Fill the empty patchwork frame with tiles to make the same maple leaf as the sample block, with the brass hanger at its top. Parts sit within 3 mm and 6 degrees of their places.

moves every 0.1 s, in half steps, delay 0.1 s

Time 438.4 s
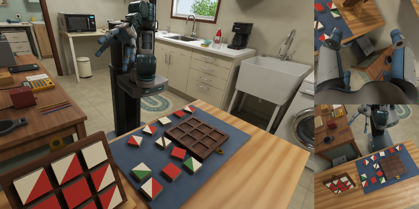C530 R457547429467567433413506548160t500407658i593500658m500593658r407500658e486529537

hold
B505500500
B517500500
B529500500
B532500499
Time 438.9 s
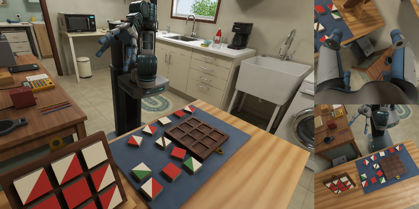C530 R459547426467567433413506548160t500407658i593500658m500593658r407500658e488529535

B524500499
hold
hold
hold
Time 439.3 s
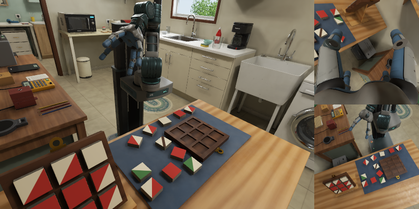C530 R464548418467567433413505549160t500407658i593500658m500593658r407500658e494529526

hold
hold
hold
hold
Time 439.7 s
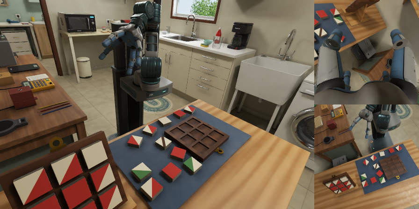C530 R464547419467567433413505548160t500407658i593500658m500593658r407500658e494529527

hold
R509498474
R518494445498498502500
R526492417498494502500
R532490406496492503500
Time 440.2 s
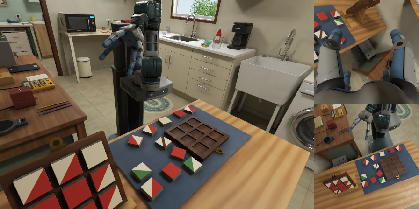C530 R466547413467567433413505548160t500407658i593500658m500593658r407500658e493525523

R533490400496494503500
R536490397496492503500
R534490395496492503500
R532488396495492503500
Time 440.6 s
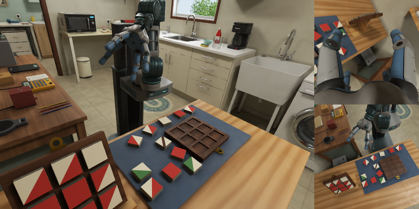C530 R473545393469565431410504544160t500407658i593500658m500593658r407500658e493514507

R534488397495492503500
R534488397495492503500
R533488398495492503500
R533490398495492503500
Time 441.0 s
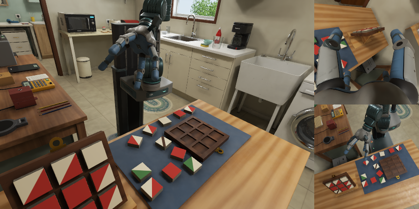C530 R480543371471563428408503539160t500407658i593500658m500593658r407500658e495508487

R533488398495492503500
R532488396495492503500
R532488396495492503500
R533488398495492503500
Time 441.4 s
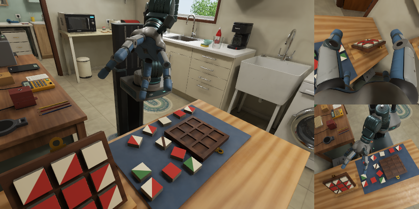C530 R487541349474561425406502534160t500407658i593500658m500593658r407500658e499508467

R531488402495492503500
R529490409495494503500
R523490422495494503500
R521492441
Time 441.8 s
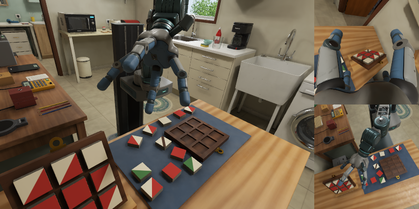C530 R494539328477559423404501529160t500407658i593500658m500593658r407500658e504515447

R510494467
R506496489498498500500
R500496498
R498498500
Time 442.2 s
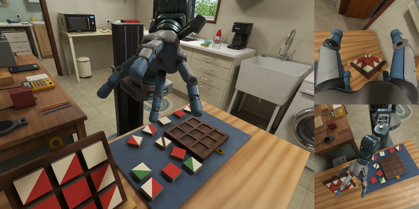C530 R497538320478558422404500527160t500407658i593500658m500593658r407500658e506522437

hold
hold
Rt500503499i502500498m500502498r498500498
Rt500513503i492500502m500492502r508500502
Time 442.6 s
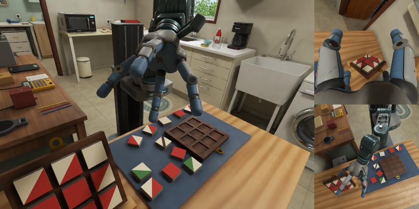C530 R496538320478557421404500527160t500407658i593500658m500593658r407500658e506521438

Rt500529507i488500504m500484505r516500505
Rt500529505i485500504m500484505r516500505
Rt500530503i488500503m500483504r517500504
Rt500530499i492500501m500483503r517500503
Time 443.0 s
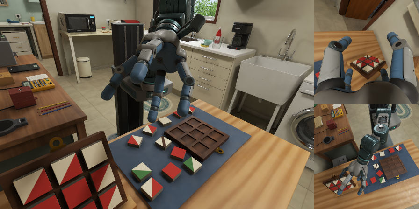C530 R496538320478557421404500527126t500435663i582500661m500580661r420500661e506521438

Rt500528497i493500501m500483503r517500503
Rt500522495i493500500m500483501r517500501
Rt500514495i493500500m500483501r517500501
Ri494500500m500483500r517500500
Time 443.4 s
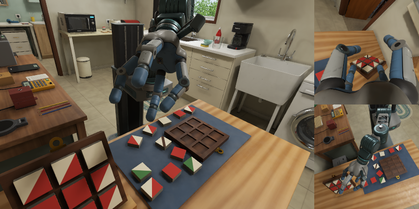C530 R496538320478557421404500527075t500467660i573500662m500561664r439500664e506521438

Ri494500500m500483499r517500499
Ri494500499m500485498r517500498
Ri500500498m500505498r495500498
Ri495500499m500491498r516500497
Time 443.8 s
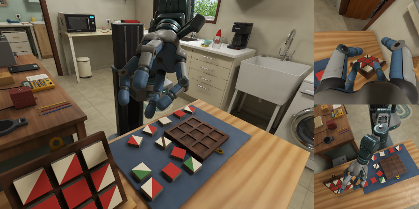C530 R496538320478557421404500527052t500472658i566500661m500542663r459500663e506521438

Ri493500499m500491497r516500496
Ri492500500m500487498r516500497
Ri493500499m500491497r516500495
Ri494500499m500493497r515500494
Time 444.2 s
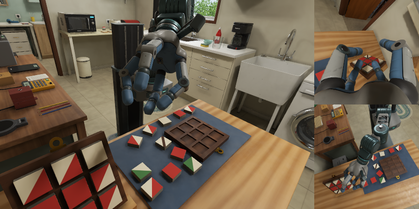C530 R496538320478557421404500527044t500472658i560500660m500535661r471500660e506521438

Ri495500498r515500494
Ri495500498m500496498r515500493
Ri496500499m500498499r514500493
Ri497500499r514500492
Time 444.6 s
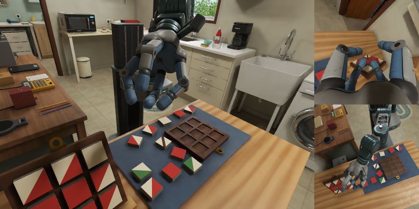C530 R496538320478557421404500527038t500472658i554500658m500529658r488500653e506521438

Rr513500492
Rr513500491
Rr512500490
R500504500r512500490
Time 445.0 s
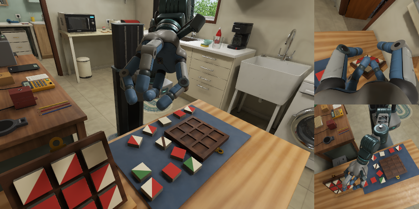C530 R496538320478557421404500527038t500472658i552500658m500529658r504500644e506521438

R505526505502504500500r511500489
R510550508506510499500r510500489
R515574513509514496500r510500488
R515592515511518496500r508500489
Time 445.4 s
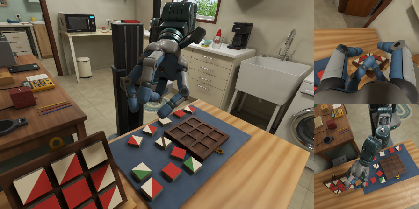C530 R498545321475560424405500531038t500472658i551500657m500529658r516500631e507521438

R516598517513522495500r506500491
R517600515513522495500r503500493
R519600515513522493500r502500494
R516598517513522493500r501500495
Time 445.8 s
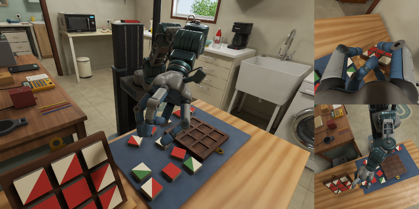C530 R501566325467567434411500545038t500472658i551500657m500529658r523500621e513524436

R518598517513522493500r501500494
R517598515513522493500r501500495
R515594513513522491500r501500495
R513588512511520492500r500500495
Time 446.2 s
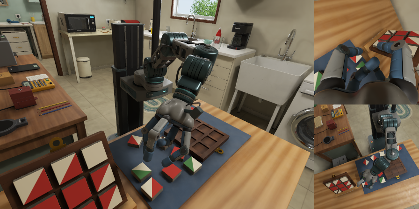C530 R504587328461575447419500559038t500472658i551500657m500529658r524500615e519532431

R510576510509516492500r500500495
R507560507507512495500r500500495
R503532504504508497500r500500495
R500512502r500500495
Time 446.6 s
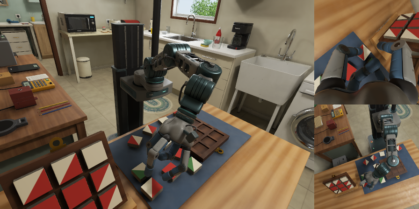C530 R506602330459580456427500568038t500472658i551500657m500529658r525500609e523542425

Rr500500495
R500498500r500500495
Rr499500495
Rr499500495
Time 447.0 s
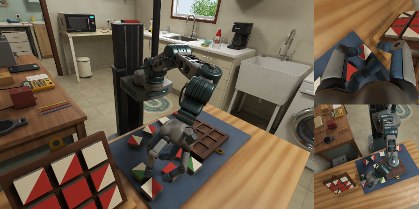C530 R506603330459580456427500568038t500472658i551500657m500529658r524500603e523543425

Rr499500496
hold
R497504496
R485526485
R474546475
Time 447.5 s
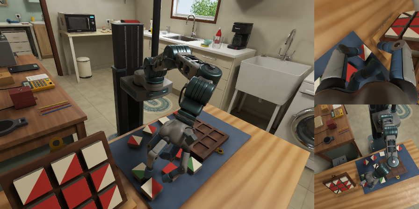C530 R506603330459580456427500568038t500472658i551500657m500529658r523500599e523543425

R480550480
R494536491
R502518498
hold
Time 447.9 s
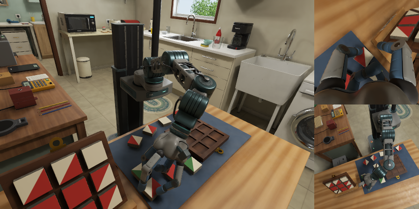C530 R503612327459580456427500568038t500472658i551500657m500529658r523500599e521548421

hold
hold
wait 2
Rt500506500m500492500
hold
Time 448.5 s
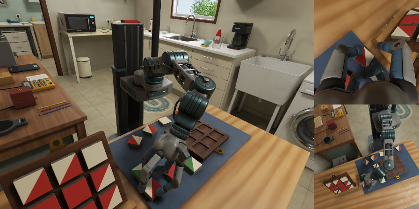C530 R503613326459580456427500568038t500472658i551500657m500529658r523500599e521549421

Rm500492500
Rt500503500m500492499
Rt500503499m500490498
Rt500504499m500489497
Rt500506498m500487495
Rt500508496
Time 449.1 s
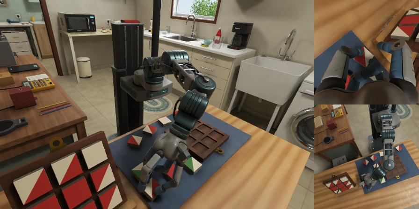C530 R503612326459580456427500568027t500476658i551500657m500522659r523500599e521548421

Rt500511495m500489495
Rt500513494m500491496
R500502500
hold
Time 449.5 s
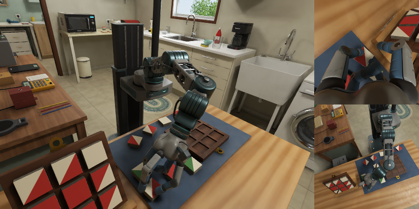C530 R503612326459580456427500568027t500476658i551500657m500523659r523500599e521549421

hold
R498494500500494500500
R496484503500486500500
R495470505500474500500
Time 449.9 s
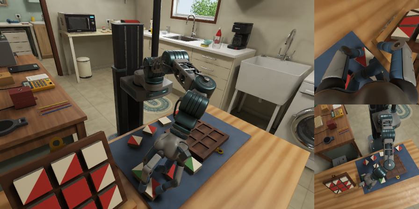C530 R503612326459580455426500567027t500479657i551500657m500525660r523500599e521547422

R496466509502466500500
R495468517502462500500
R495472524502460500500
R493476528500460498500
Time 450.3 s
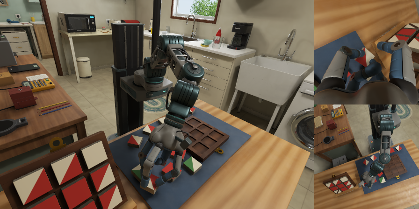C530 R502606328470580448413499549027t500480657i551500657m500526661r523500599e514533429

R492482532500462498500
R493488534502462500500e449454539
R493490536502462500500e448462535
R491494535502462500500
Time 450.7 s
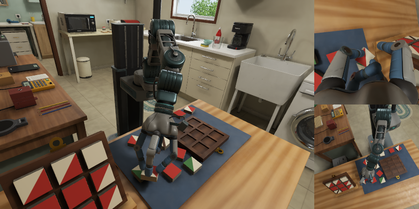C530 R502602334486580441402499522027t500480657i551500657m500526661r523500599e505521438

R493496534502460500500
R493498534502460500500
R489498535500462500500
R491500535500462500500
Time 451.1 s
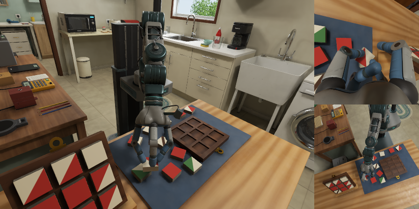C530 R501601342503580440400499493027t500480657i551500657m500526661r523500599e495515445

R491502535502460500500
R491504535502460500500
R491504535502462500500
R493506534502462500500
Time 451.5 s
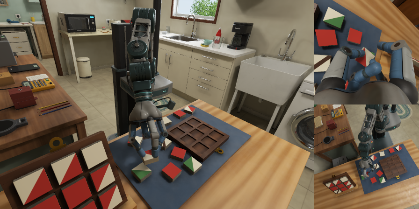C530 R499601349519580443406498465027t500480657i551500657m500526661r523500599e486513449

R492508532500460500500
R492514530500460500500
R493518528502462500500
R495522524502462500500
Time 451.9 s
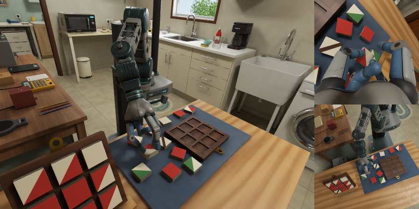C530 R498602357534580451420497440027t500480657i551500657m500526661r523500599e478513449

R496526519500460500500
R496530511500460500500
R497530505500462500500
R496526501500468500500
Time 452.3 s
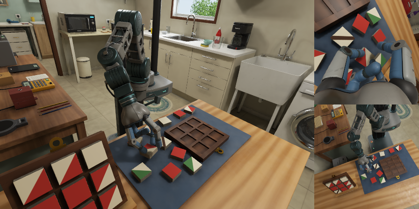C530 R498608361546580463440497420027t500480657i551500657m500526661r523500599e470517443

R498520500500476500500
R500512500
hold
hold
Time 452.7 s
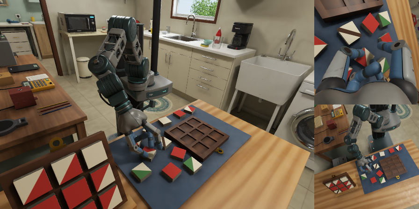C530 R497612361552580472456497410027t500480657i551500657m500526661r523500599e466521437

Rt500492500i513500500m500506499
R500500500t500488500i516500500
Rt500489499i510500501
Rt500494500i506500501m500505498
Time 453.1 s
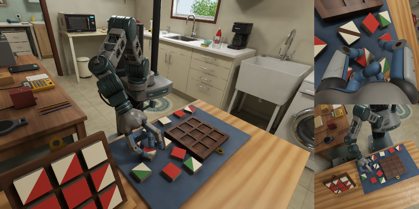C530 R497612362552580472455497411034t500475656i560500658m500528659r523500599e466521437

Rt500501501i503500502m500499498
Ri504500501m500497498
Ri505500501
Ri506500501
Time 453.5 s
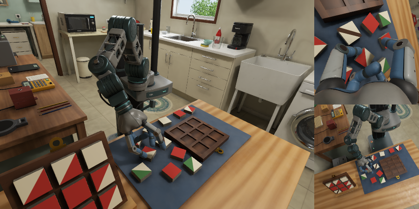C530 R497612362552580472455497411041t500470657i567500659m500531658r523500599e466521437

hold
Ri506500500
Ri506500500
Ri506500500
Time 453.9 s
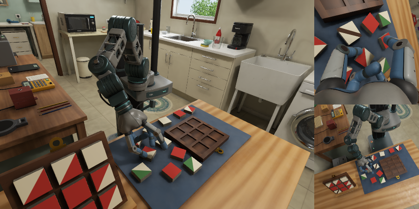C530 R497612361552580471455497411039t500471657i573500660m500529657r523500599e466521437

Ri505500500
R500496500500506500500i505500500
R500492502500514500500i505500499
R502486502500524500500i505500499
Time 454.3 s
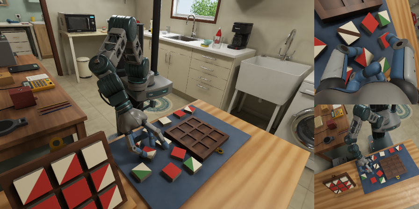C530 R497612361551580470453497412039t500471657i580500660m500529657r523500599e466521437

R503484504502534500500i505500499
R502484502502538500500
R502484502500538502500i504500500
R502484502500538502500i504500499
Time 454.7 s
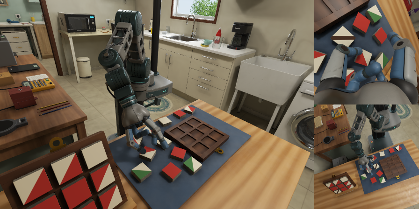C530 R497608362543581459433498426038t500471657i585500659m500529657r523500599e471516444

R503484504500538500500i504500499
R502484502502538500500i505500499
R502484502502538502500
R504484499500536502500
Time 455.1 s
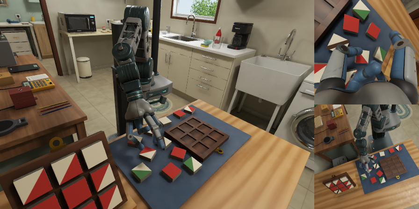C530 R497605362530581450415499448038t500471657i590500658m500529657r523500599e479512452

R504486499500536500500i502500499
R500498500502538500500
R502508498502538500500i501500500
R504514499500538502500i501500500
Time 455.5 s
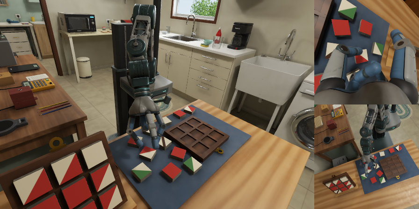C530 R497604361515581444404500473038t500471657i593500657m500529657r523500599e487510457

R502516500500538502500
R504516499500538500500
R504516499502538500500
R504516499502538500500
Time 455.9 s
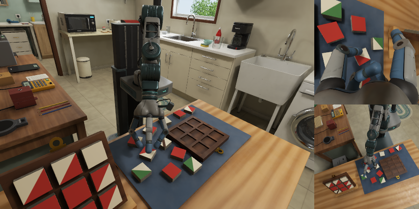C530 R498607361500582442400500500038t500471657i594500657m500529657r523500599e495510457

R504516499500538500500
R504514499500538502500
R504514499500536502500
R504514499500530500500
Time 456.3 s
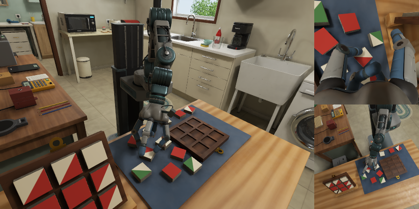C530 R498610361484582445404500528038t500471657i594500657m500529657r523500599e504512454

R502514500500522500500
R500508500500512500500
hold
hold
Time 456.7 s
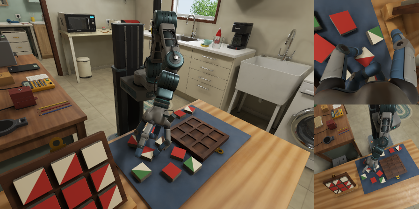C530 R498613361477582448409500541038t500471657i594500657m500529657r523500599e509514450

R504478511
R511458524
R516442538
R518438541
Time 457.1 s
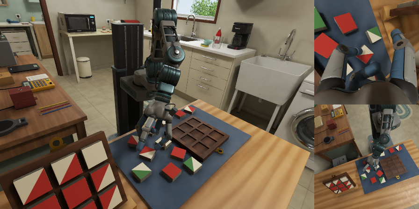C530 R499607365477582448409500541038t500471657i594500657m500529657r523500599e509512455

R518442537
R514452530
R507472517
hold
